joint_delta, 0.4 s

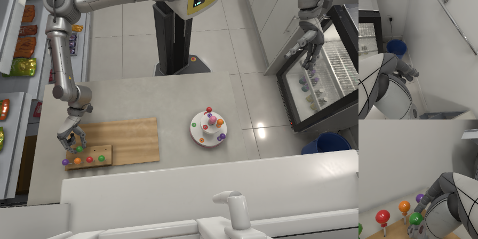R joints 122 143 -145 89 -161 25 -60, 319 -868 89, 62 -19 -76, 2 -97 26, 12, tips 15 30 134, 17 68 135, 6 47 79, -11 43 70. L joints 84 43 -50 99 -116 90 -40, 652 -11 340, 30 -69 -66, -60 -67 44, 104, tips 9 10 133, 25 -112 135, 6 -113 135, -11 -113 131. Torso joints 710. Base. Camera 727 -667 950, -27 24 -93, 63 78 2

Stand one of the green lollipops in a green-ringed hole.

R412486591572550539491488t501513496i502487496m500500495r500500495 B500500500
